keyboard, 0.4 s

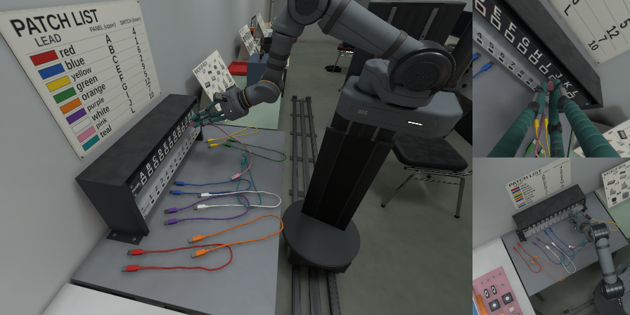R -153 396 698, -85 49 18, -47 -87 12, 16. Base. Camera 576, -1 63 77, 100 1 0

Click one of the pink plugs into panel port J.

> a6 w1 x16
